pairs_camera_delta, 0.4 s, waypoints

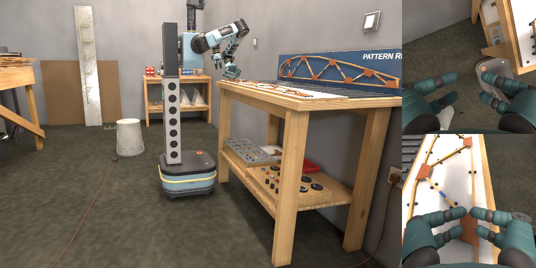R 235 -405 1778, 17 87 -46, -97 7 -22, 4, tips 19 -11 107, 19 9 105, -19 18 109, -19 -18 109. L 154 -546 2099, 17 95 26, -11 28 -95, 33, tips 19 25 109, 19 -24 109, -19 -25 109, -19 25 109. Base. Camera 998, 0 -96 -28

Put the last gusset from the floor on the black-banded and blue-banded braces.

R: position x=+0 y=+10 z=+3 rotation rx=+0.2 ry=+0.0 rz=-0.1 grip=+1 thumb thumb_x=+0 thumb_y=+0 thumb_z=+0 index index_x=+0 index_y=+0 index_z=+0 middle middle_x=+0 middle_y=-8 middle_z=-4 ring ring_x=+0 ring_y=+8 ring_z=-4 | L: position x=+0 y=+0 z=+0 grip=+1 thumb thumb_x=+0 thumb_y=-1 thumb_z=+0 index index_x=+0 index_y=+0 index_z=+0 middle middle_x=+0 middle_y=+0 middle_z=+0 ring ring_x=+0 ring_y=+0 ring_z=+0 | base forward=+0 left=+0 turn_left=+0.0
